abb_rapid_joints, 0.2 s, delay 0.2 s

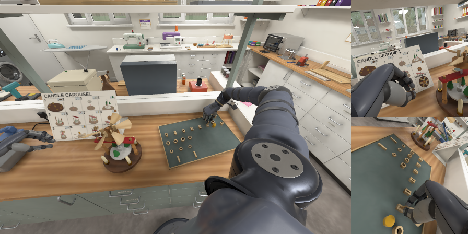R joints 79 80 -115 54 149 -70 -113, 397 -610 55, -1 -3 -100, 42 91 -3, 0, tips 15 37 125, 16 54 126, 7 43 74, -10 40 66, -21 39 60. L joints 65 33 -53 52 122 -61 -42, 685 152 212, -9 -62 -78, -69 60 -40, 5, tips 15 -37 125, 21 -57 126, 4 -57 126, -12 -57 122, -28 -60 109. Torso joints 780. Base. Head -41 43. Camera 112 -55 636, 55 -48 -68, -66 -75 0
T_ROB_R: MoveAbsJ [79.0,79.8,-114.6,53.6,149.0,-70.0,-112.6], vmax, fine, tool0;
T_ROB_R: g_MoveTo 0.0;
T_ROB_R: Set_thumb [15.1,37.3,124.6];
T_ROB_R: Set_index [16.3,53.7,125.6];
T_ROB_R: Set_middle [6.5,43.4,74.0];
T_ROB_R: Set_ring [-9.6,40.0,65.9];
T_ROB_R: Set_little [-21.4,38.7,59.6];
T_ROB_L: MoveAbsJ [64.6,32.5,-53.4,51.7,122.3,-61.1,-41.6], vmax, fine, tool0;
T_ROB_L: g_MoveTo 4.8;
T_ROB_L: Set_thumb [15.0,-37.0,124.5];
T_ROB_L: Set_index [21.0,-56.7,125.5];
T_ROB_L: Set_middle [4.1,-57.0,125.6];
T_ROB_L: Set_ring [-12.5,-57.5,121.9];
T_ROB_L: Set_little [-27.8,-59.8,109.3];
Set_torso [779.5];
Set_base [0.0,0.0,0.0];
Set_head [-41.4,43.0];

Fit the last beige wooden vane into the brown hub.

T_ROB_R: MoveAbsJ [79.2,79.9,-114.5,53.6,148.8,-70.2,-112.4], vmax, fine, tool0;
T_ROB_R: Set_thumb [16.1,46.4,121.1];
T_ROB_R: Set_index [18.3,41.7,122.6];
T_ROB_R: Set_middle [6.6,43.4,69.3];
T_ROB_R: Set_ring [-9.6,40.0,61.2];
T_ROB_R: Set_little [-20.3,40.3,54.9];
T_ROB_L: MoveAbsJ [64.6,32.6,-53.4,51.9,122.2,-61.0,-41.5], vmax, fine, tool0;
T_ROB_L: g_MoveTo 5.2;
T_ROB_L: Set_thumb [14.7,-36.3,125.1];
T_ROB_L: Set_index [21.0,-56.8,125.6];
T_ROB_L: Set_middle [4.1,-57.1,125.6];
T_ROB_L: Set_ring [-12.5,-57.4,121.9];
T_ROB_L: Set_little [-27.8,-59.0,109.3];
Set_head [-41.3,43.0];
